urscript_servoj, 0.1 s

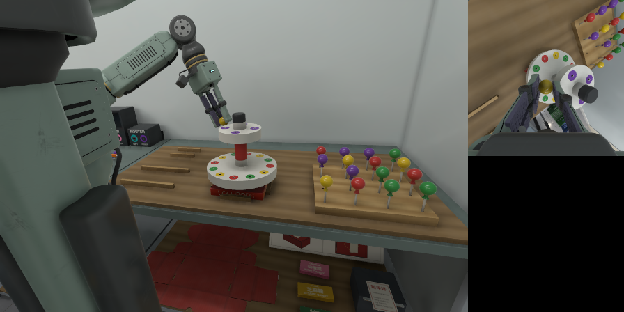R joints -43 98 59 99 57 102 150, 648 -132 191, -15 -39 -91, -58 -71 40, 24. Torso joints 606. Base. Camera 6 -255 335, 92 14 -38, 12 -99 -6
servoj([-0.7503, 1.7086, 1.0252, 1.7204, 0.9974, 1.7783, 2.6093])
rq_move(204)
set_torso([0.606])
set_base([0.000, 0.000, 0.0000])

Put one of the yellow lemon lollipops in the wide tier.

servoj([-0.8042, 1.6638, 1.0259, 1.7893, 0.9994, 1.7798, 2.6148])
rq_move(210)
set_base([0.000, 0.000, -0.0001])
